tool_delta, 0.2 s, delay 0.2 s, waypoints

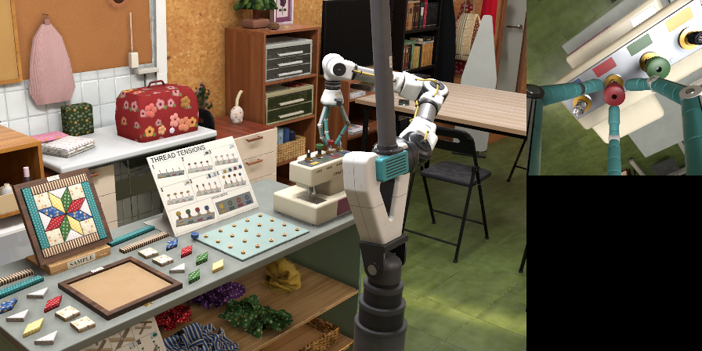R 260 674 2394, 0 100 0, -96 0 29, 33, tips 0 -23 199, 20 11 199, -20 11 199. Base. Camera 1717, 0 32 95, 100 -1 0

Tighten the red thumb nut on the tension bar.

R499500500500500379499t500501500i500500500m500500500 B500500500
